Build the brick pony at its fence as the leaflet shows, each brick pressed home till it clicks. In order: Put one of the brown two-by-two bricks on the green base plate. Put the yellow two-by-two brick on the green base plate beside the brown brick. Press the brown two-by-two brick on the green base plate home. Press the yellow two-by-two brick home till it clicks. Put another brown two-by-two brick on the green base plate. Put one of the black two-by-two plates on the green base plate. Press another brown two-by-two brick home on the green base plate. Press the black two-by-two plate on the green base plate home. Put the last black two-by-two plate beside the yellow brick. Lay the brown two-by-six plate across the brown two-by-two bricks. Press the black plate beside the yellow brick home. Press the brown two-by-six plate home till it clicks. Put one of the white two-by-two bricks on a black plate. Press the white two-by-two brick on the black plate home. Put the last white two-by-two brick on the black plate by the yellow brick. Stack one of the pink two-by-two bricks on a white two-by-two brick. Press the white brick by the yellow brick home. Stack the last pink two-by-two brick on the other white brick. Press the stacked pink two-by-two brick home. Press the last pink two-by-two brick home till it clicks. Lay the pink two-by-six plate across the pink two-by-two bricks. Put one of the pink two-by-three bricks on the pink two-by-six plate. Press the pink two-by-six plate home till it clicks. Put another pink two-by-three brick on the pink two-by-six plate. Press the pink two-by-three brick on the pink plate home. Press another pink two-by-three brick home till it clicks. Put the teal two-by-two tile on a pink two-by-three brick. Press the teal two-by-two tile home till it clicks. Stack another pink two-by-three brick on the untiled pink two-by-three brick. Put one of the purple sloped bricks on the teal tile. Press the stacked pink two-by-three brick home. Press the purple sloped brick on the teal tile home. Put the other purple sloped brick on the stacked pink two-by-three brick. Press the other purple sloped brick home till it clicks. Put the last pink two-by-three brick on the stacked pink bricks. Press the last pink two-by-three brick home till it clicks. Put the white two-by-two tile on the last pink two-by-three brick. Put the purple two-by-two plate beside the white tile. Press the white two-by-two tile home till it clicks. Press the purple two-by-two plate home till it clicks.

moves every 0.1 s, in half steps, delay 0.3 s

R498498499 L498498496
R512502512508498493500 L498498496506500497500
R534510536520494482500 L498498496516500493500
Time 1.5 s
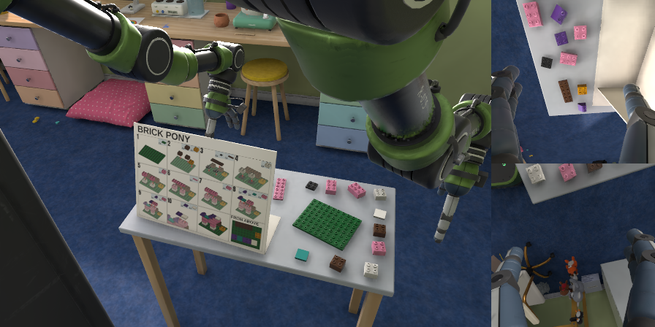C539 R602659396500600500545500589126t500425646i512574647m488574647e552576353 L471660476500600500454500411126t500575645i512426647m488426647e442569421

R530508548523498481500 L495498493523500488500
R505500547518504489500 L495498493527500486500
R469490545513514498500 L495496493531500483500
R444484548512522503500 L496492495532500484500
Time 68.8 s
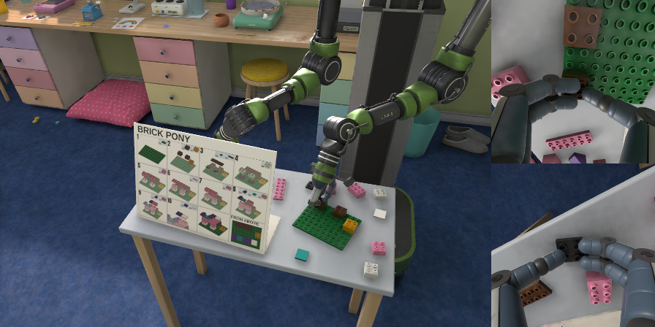C539 R472708498500600500579500439014t500483630i512514631m488515631e552638540 L544704450499600500441500419003t500518630i512499626m488498627e632633498

Lt500494496i500500502m500501502
hold
Lt500495498
hold
R500500500
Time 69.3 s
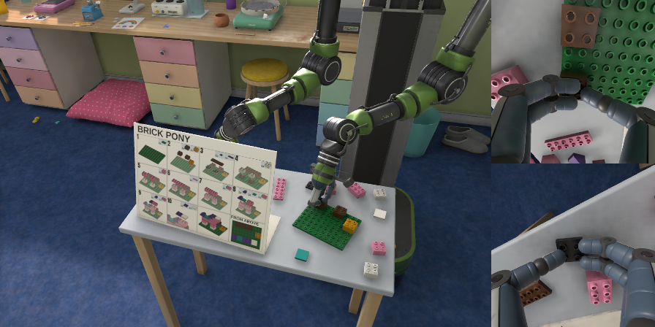C539 R472708498500600500579500439014t500483630i512514631m488515631e552638540 L544704449499600500441499419001t500517628i512499625m488499625e632633498

hold
hold
R505478496500498500500 L507500504
R511458490500494500500 L503482502
R529448471499480502500 L503472502
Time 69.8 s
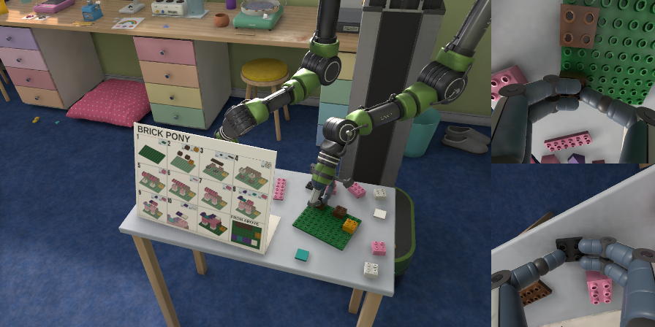C539 R472708498500600500579500439014t500483630i512514631m488515631e552638540 L544705449499600500441500419000t500516628i512499625m488500625e632633498

R549450452499464502500 L505466503
R566458439500454500500 L519470518t500503501i500493502m500493502
R571462430500448500500 L538478534500498500500t500512502i500481503m500481503
R573468427500446500500 L558482552500496500500t500517503i500478502m500475502
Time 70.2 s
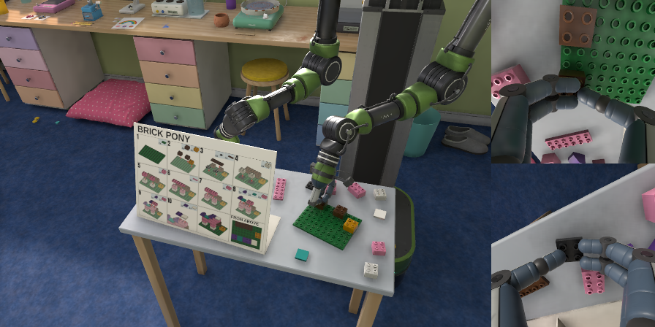C539 R473703495500600500582500442014t500483630i512514631m488515631e553638541 L544703449500600501441501419000t500513627i512498628m488499628e632633498

R573472427500446500500 L572484563500494500500t500514502i500479501m500480501
R574476425498446499500 L580484572500494500500m500487500
R574480425498446499500 L584484574500494500500
R574484425498446499500 L584484574501494498500
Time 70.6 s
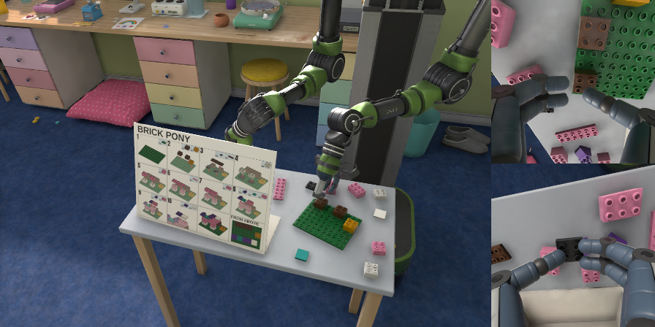C539 R484697484500600501595501468014t500483630i512514631m488515631e556638545 L549699454500600501442500418022t500522628i512483630m488484630e639635501

R574488425500446500500 L580484570501494498500
R575494423498446499500 L570486562
R575498423498446499500m500496498 L561488554500496500500
R575504423498444499500 L550490545
